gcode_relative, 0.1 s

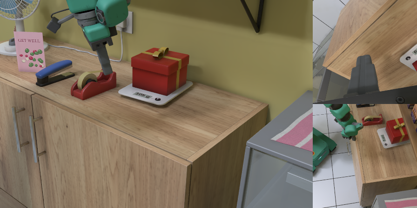R 704 -27 983, 25 9 -97, -22 97 3, 0. Camera 716 -894 1296, 11 90 -42, 99 -11 3

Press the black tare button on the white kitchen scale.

G91 G1 X11.7 Y19.8 Z-5.3 A0.5 B-1.7 C2.0 S0.0
